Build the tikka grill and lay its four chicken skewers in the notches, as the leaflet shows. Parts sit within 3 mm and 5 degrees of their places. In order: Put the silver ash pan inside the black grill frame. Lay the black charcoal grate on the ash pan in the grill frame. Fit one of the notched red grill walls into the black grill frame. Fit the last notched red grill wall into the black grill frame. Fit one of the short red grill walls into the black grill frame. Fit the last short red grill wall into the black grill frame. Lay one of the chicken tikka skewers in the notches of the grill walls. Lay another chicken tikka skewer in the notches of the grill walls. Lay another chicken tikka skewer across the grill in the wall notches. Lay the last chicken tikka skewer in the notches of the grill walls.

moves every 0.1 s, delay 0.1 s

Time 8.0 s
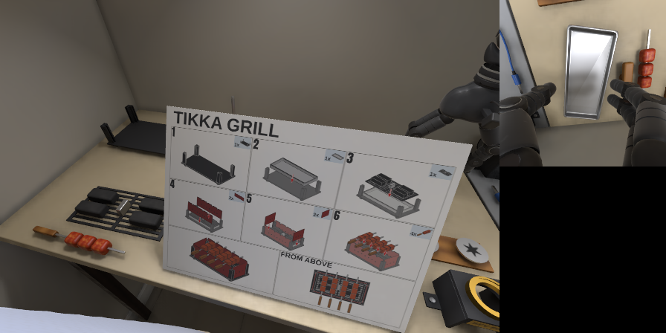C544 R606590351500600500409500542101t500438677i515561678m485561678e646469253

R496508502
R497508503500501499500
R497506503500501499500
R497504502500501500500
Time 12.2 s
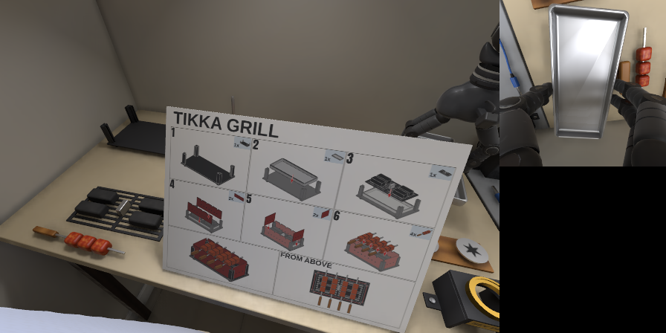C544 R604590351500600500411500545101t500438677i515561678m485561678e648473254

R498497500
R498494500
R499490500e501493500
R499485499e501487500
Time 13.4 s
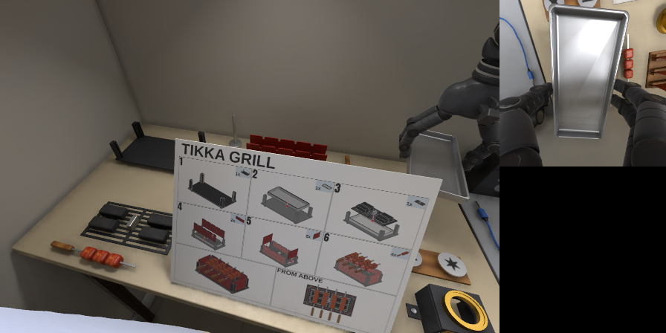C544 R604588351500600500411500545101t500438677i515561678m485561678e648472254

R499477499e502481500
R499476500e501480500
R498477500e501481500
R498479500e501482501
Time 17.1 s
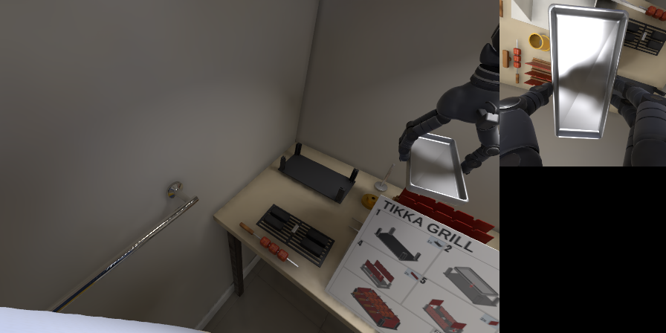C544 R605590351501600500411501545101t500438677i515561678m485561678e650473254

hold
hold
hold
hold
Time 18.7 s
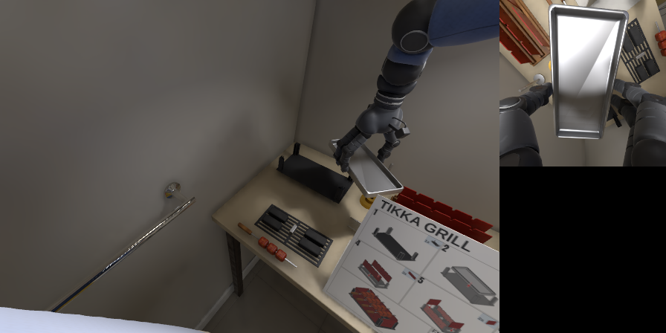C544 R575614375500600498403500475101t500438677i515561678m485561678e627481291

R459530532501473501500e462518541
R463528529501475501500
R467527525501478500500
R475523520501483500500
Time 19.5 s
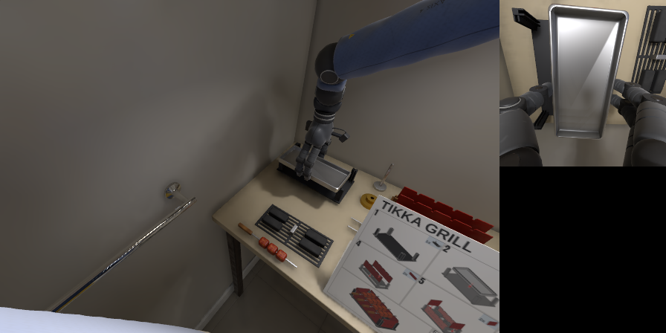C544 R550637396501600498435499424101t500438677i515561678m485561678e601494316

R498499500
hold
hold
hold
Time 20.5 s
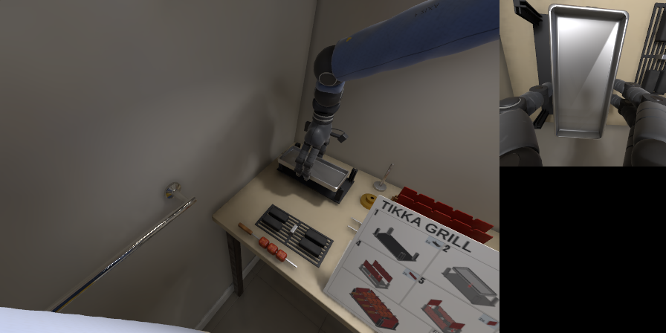C544 R551638398501600499436499423101t500438677i515561678m485561678e600495318

R513500519e502516507
R511500516e507521507
R508499511
R504499506
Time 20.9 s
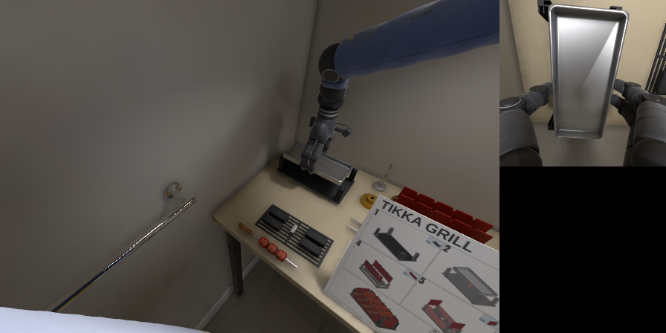C544 R557639406501600498437499423101t500438677i515561678m485561678e601500320

R500501502
R499505500
R499509500
R499513500
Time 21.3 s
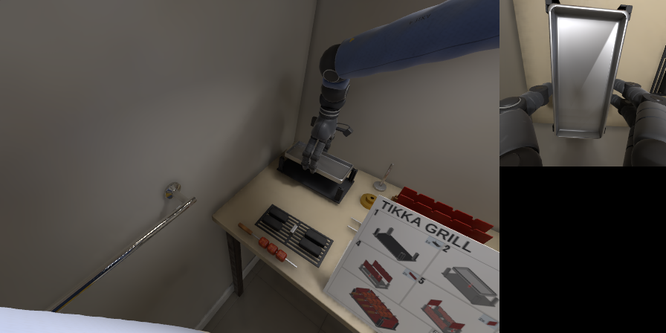C544 R558641408501600499437500423101t500438677i515561678m485561678e601502321

R499519500
R498523499
R498523499e504526508
R499518500t500513500i500489500m500491500e508527506
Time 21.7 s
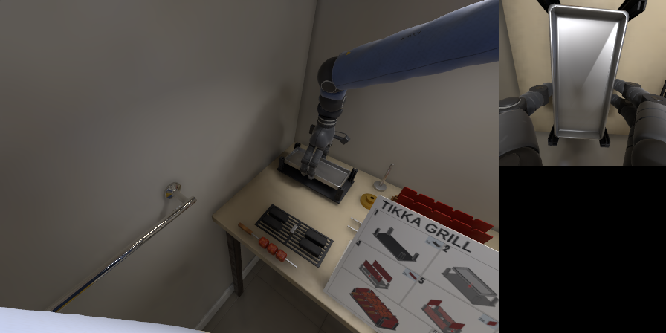C544 R558650408501600498437499423101t500438677i515561678m485561678e601508323

R499512499t500504500i500496500m500497500e507521504
R499505499t500499500i500501500m500501500e502511503
R498500499t500498500i500502500m500502500
Rt500497500i500503500m500503500
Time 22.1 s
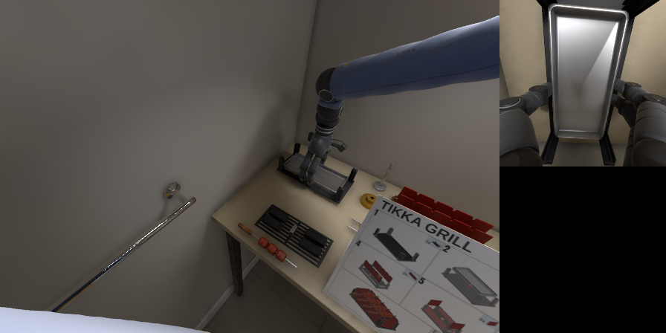C544 R558656408501600499436499423102t500437677i515561678m485561678e604515324

Rt500496500i500504500m500504500
Rt500493500i500506500m500507500
R499499500i500505500
Rt500497500
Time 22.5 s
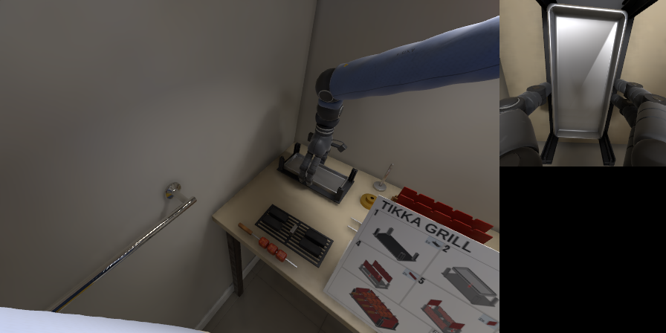C544 R558656408501600499436500423112t500432677i515566679m485566678e604516325

hold
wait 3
Rt500503500i500499500m500498500
Rt500512500i500490500m500490500
Rt500512500i500489500m500489500
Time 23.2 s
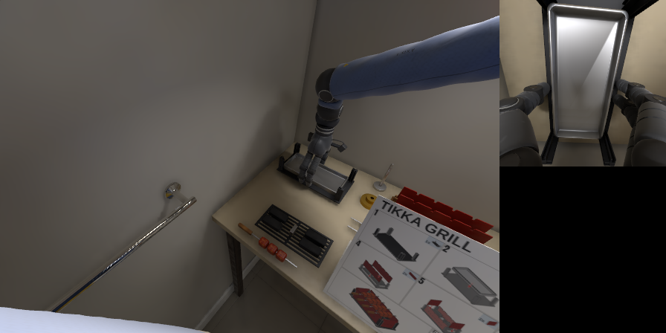C544 R558656408501600499436500423116t500430677i515568679m485568678e604516325

Rt500510500i500489500m500489500
Rt500497500i500501500m500501500
Rt500503500i500497500m500497500
Rt500511500i500492500m500492500
Rt500515500i500490500m500490500
Rt500516500i500486500m500486500
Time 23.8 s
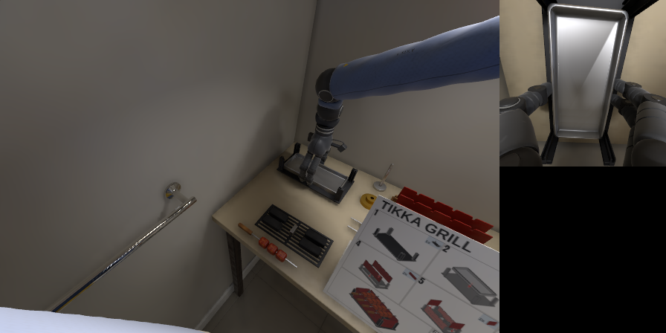C544 R558656408501600499436500423102t500437677i515561678m485561678e604516324

Rt500517500i500485500m500486500
hold
R499498498
R499498497
hold
R499499499t500515500i500489500m500489500
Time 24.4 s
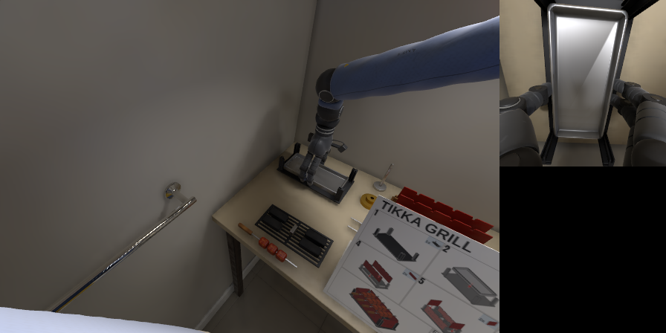C544 R558656407501600499437500423101t500437677i515560678m485560678e604515324

Rt500506500i500495500m500495500
Rt500499500i500501500m500501500
Rt500498500i500502500m500502500
R499499499t500497500i500503500m500503500
Rt500496500i500504500m500504500
Rt500493500i500507500m500508500
Rt500495500
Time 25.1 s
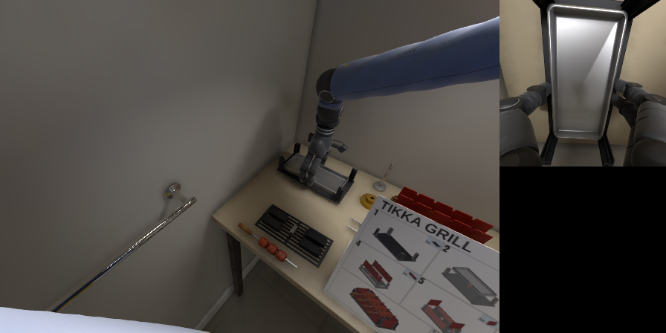C544 R558656407501600499436500423109t500432677i515564678m485564678e605515324

hold
hold
hold
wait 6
R499491499
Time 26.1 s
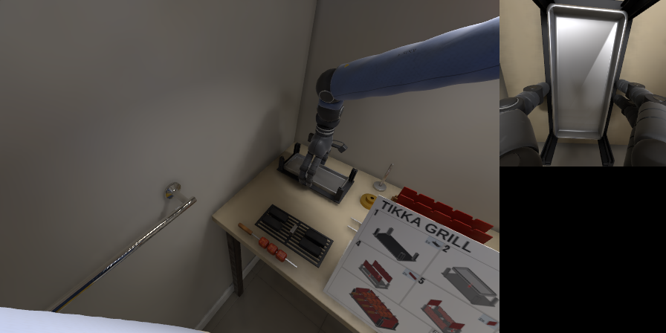C544 R558656407501600499436500423118t500428677i515569678m485569678e605515324

R498484497500502500500t500505500i500497500m500496500
R494480489500508500500t500513500i500489500m500489500
R489482477500516500500m500488500
R482485462499526501500t500509500i500489500m500488500e522499488
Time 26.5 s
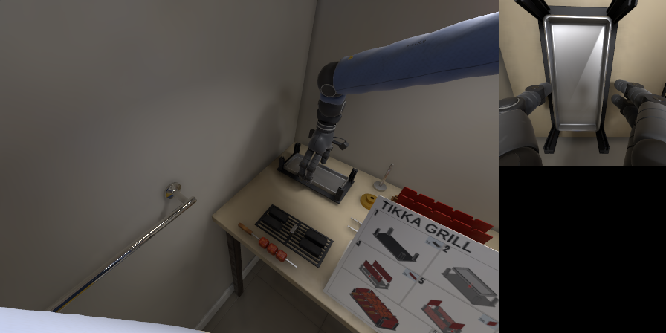C544 R557650404501600499430500428105t500436677i515563678m485563678e607512322

R477490450499535501500t500504500i500489500m500488500e529507486
R475494445499538501500t500503500i500489500m500488500e534518486
R475497446499537501500t500505500i500488500m500488500e529521489
R475499448499537501500t500507500i500488500m500488500e523518491
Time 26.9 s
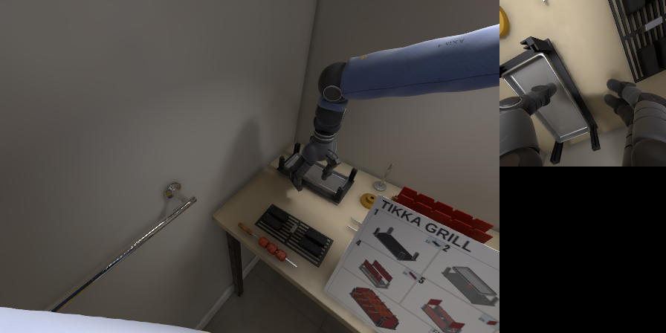C544 R547646383498600500404498472085t500442677i515550678m485549678e619514316

R475501449499536501500t500509500i500488500m500488500e518516493
R476502449499536501500t500511500i500488500m500488500e516516494
R477502450499535501500t500511500i500488500m500488500e512515496
R479502455499531501500t500512500i500487500m500488500e508514498
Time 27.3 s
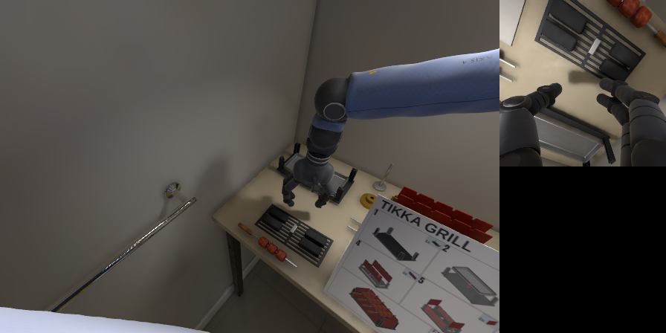C544 R538647364497600502402497520064t500451677i515538678m485537678e627520312

R482502463499526501500t500512500i500487500m500488500e504511500
R486502473499519500500t500513500i500489500m500494500
R491501483500512500500t500513500i500494500m500494500
R495500491500506500500t500513500i500496500m500496500
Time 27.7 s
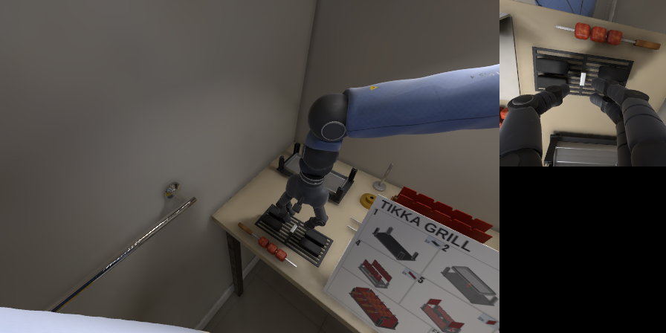C544 R531648347496600503418495558033t500468677i515523679m485524678e629524313

R497499496t500505498i500494498m500493498
Rt500503500i500499500m500498500
Rt500505499i500496499m500496499
R499499500t500512497i500493498m500493498
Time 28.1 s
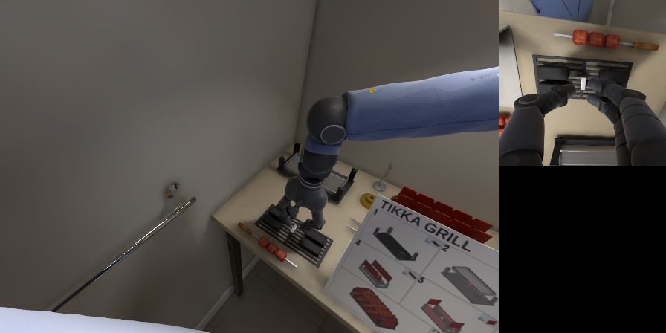C544 R530648345496600503420495560021t500476676i515519678m485519678e629524313

Rt500501500i500499500m500499500
Rt500498501i500503501m500503501
hold
hold
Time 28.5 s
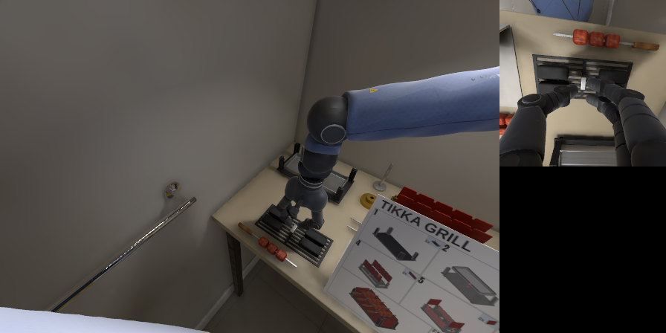C544 R530648345496600503420495560014t500481676i515516677m485517677e629524313

R498506501500501500500
R497514502i500501500
R497519502
R498520501
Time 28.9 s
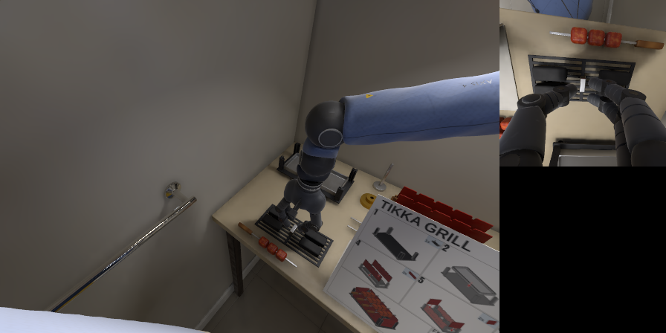C544 R530653346496600503421495561019t500479677i515520678m485520678e629527314

R499516500
R499510499t500504500i500495500m500496500
R499505499t500505500m500495500
R498503499t500505500i500495500m500496500
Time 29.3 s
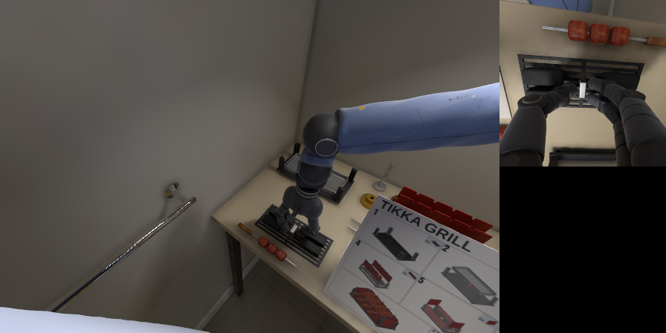C544 R530659346496600503421495561014t500480677i515517678m485517678e628532315

Rt500505500i500499500m500500501
Rt500501500
Rt500508496i500494497m500495498
Rt500516492i500487495m500488495
Rt500522488i500482492m500483492
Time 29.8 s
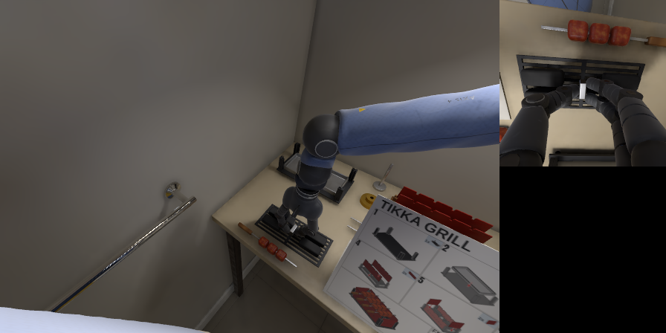C544 R530659346496600504421495561009t500484677i515515678m485515678e628533315

Rt500521490i500483493m500484493
R499499500
R499492501e501493498
R501484504e502487496
R506474515500501500500e503481493
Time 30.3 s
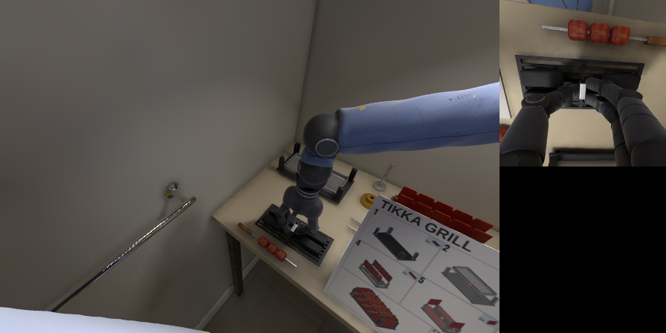C544 R530657346496600504421495561006t500485676i515514677m485514677e628532315

R512466527500503500500
R518465539500503500500
R521467547499503500500
R522471552500503500500e497485497
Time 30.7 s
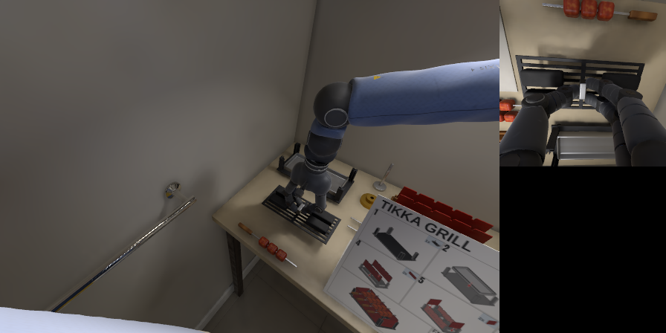C544 R535646357496600504423495563006t500485676i515514677m485514677e630524312

R523475554500503499500e496486499
R525480554e492491503
R525486554501500500500e490496506
R525492552501499500500e489500508
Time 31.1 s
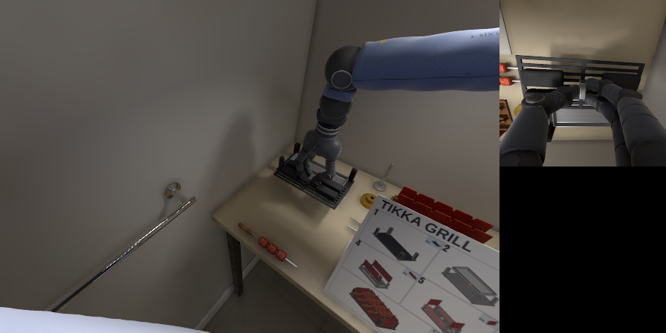C544 R547635383496600502425496566006t500485676i515514677m485514677e628518311

R523497548501498499500e487503510
R518501539e487506511
R514503531502499499500e489507510
R509503519e493504506
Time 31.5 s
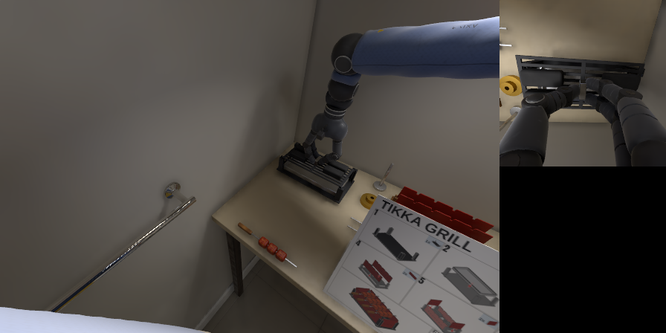C544 R556635401496600502424496565006t500485676i515514677m485514677e622518315

R504502510501499500500
R501500504
hold
R498498499501500499500
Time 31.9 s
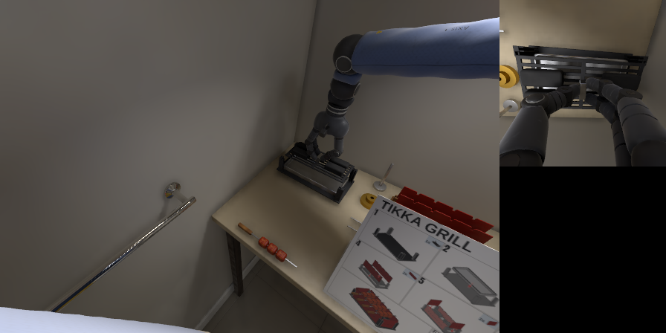C544 R560637407496600503423495564006t500485676i515514677m485514677e620519317

R498498499
hold
hold
hold
hold
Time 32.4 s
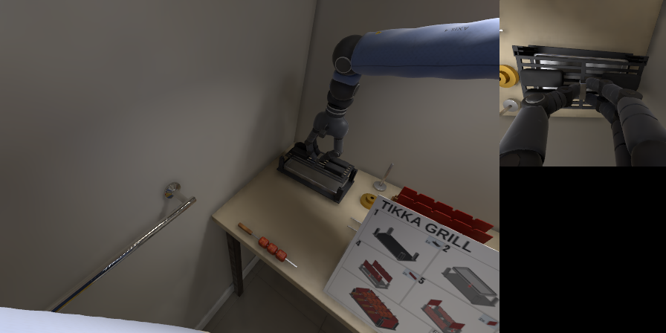C544 R559637407496600504423495564006t500485676i515514677m485514677e620519317

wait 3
R498500499500500501500
R498503498500501501500
R498506498500501501500
R498508499
R498512500
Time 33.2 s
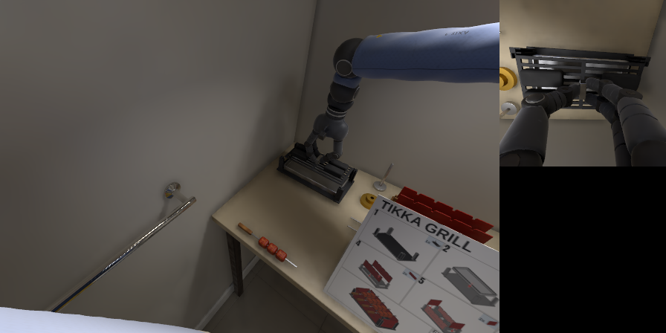C544 R559639406495600503424494564006t500485676i515514677m485514677e621521316

R498515500
R499517499
R499514499
R499509499
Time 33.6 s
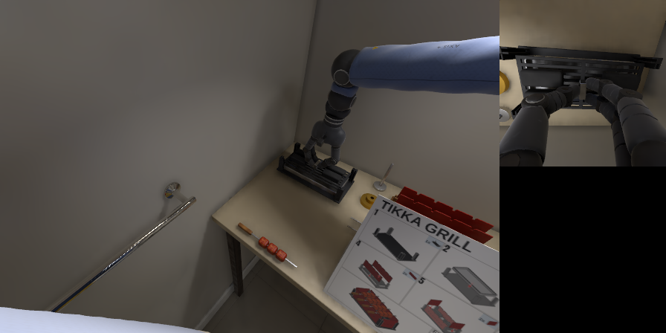C544 R559646406495600503424494564006t500485676i515514677m485514677e622526318

R499505499t500515493i500488495m500488495
Rt500505498i500496499m500496499
R498497499t500499500i500501500m500501500
Rt500498500i500502500m500502500
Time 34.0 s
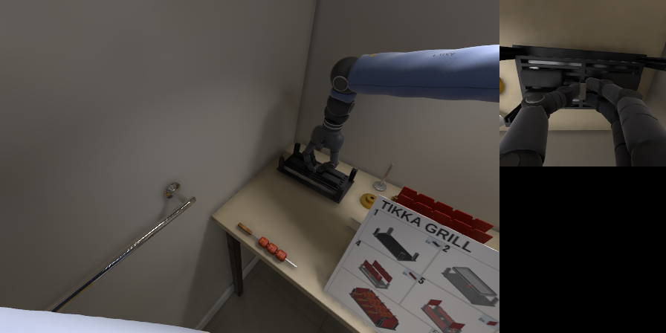C544 R559649406495600504424494564007t500485676i515514677m485514677e622528318

R499498500
R499498500
hold
hold
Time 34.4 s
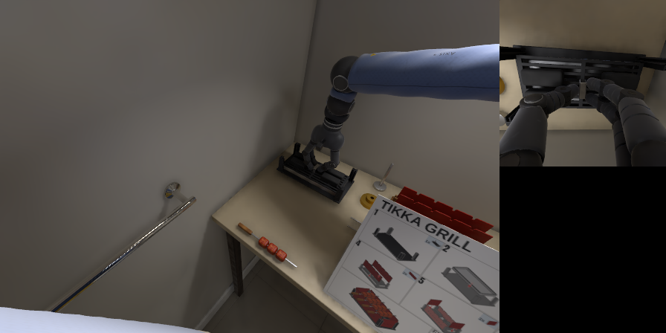C544 R559649407495600504424494564011t500482676i515516678m485516677e622528318

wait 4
R499492499e498495500
R500486498500499500500t500499500m500501500
R507482494500495500500t500499501i500501501m500501501
R516482488500490500500
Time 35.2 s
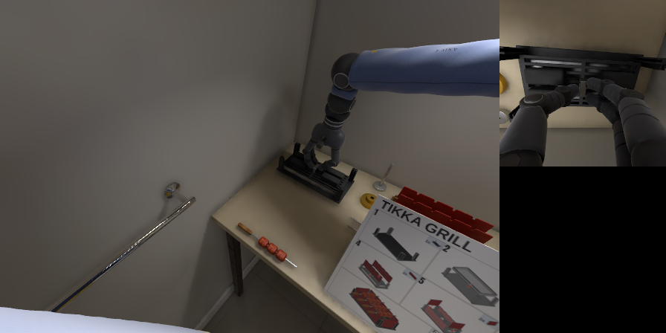C544 R559647406495600504423494564011t500482676i515516678m485516677e622526317

R529484480500483500500
R539488472500478500500e527482474
R544489468500475500500e530480469
R547490466500473500500e529482468
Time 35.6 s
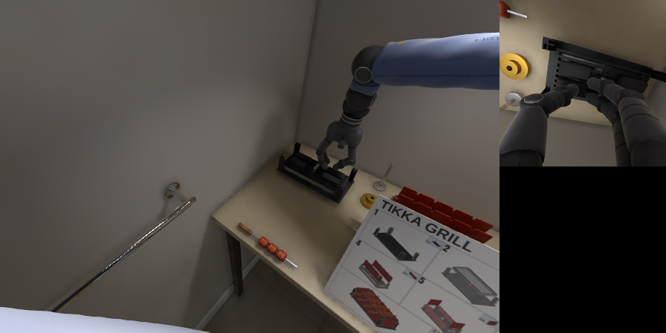C544 R571640398494600503410494544014t500481677i515517679m485517678e631518308

R547492467499472500500e528485467
R547492467499472500500e526486467
R547493466500473500500e524486467
R547493467500473500500e522486467
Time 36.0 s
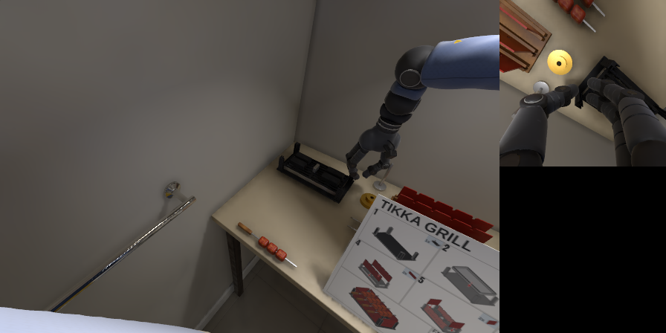C544 R592637384494600500400494504014t500481677i515517679m485517678e644510293

R547495466500473500500e520487467
R546496466500473499500e521492467
R547497466500473499500e526505465
R546498467499474500500e524506466
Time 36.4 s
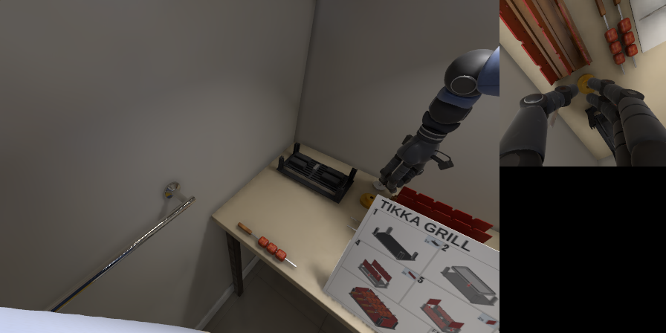C544 R613635369495600499407494464014t500481677i515517679m485517678e654504277

R543499469499476500500e523510468
R538498473500479499500e521512470
R530499478500483499500
R523498483500487499500
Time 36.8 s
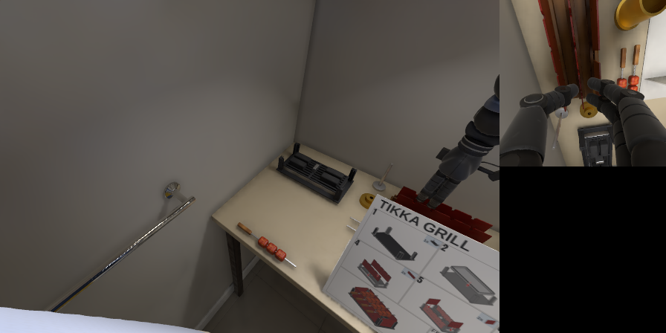C544 R632635356495600497426494433014t500481677i515517679m485517678e665508262

R514498489500491499500
R508499493499495500500
R503498496499498500500
hold
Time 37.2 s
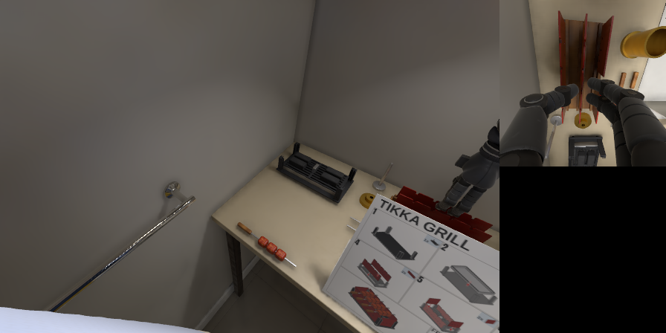C544 R640635351496600496436495423014t500481677i515517679m485517678e667507256

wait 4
R499499500
hold
hold
hold
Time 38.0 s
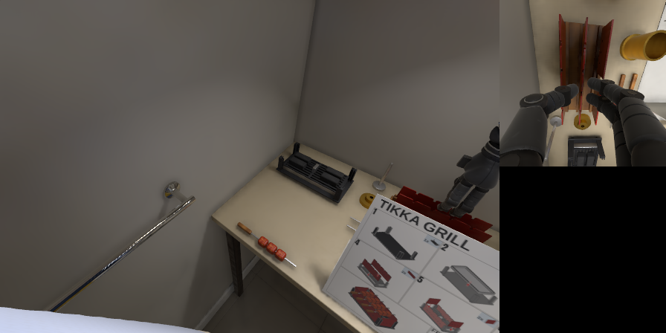C544 R641635350496600496436494423014t500481677i515517679m485517678e667507256

R499505499
R499513499
R499519499
R499519500e506521504
